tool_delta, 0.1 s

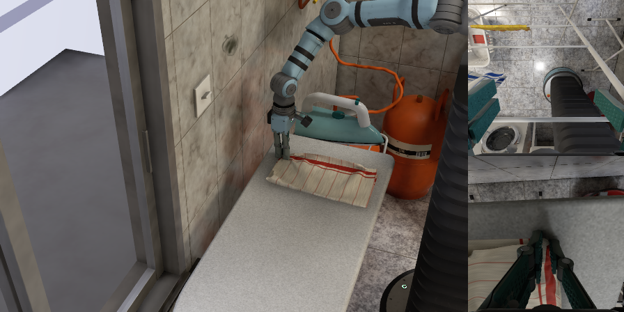R 130 1111 1532, 3 100 -2, 43 0 90, 10. L 726 716 842, 0 100 0, -93 0 38, 120. Camera 2008, -1 59 81, 100 2 0

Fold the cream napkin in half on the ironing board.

R501498502500500500495 L501501500
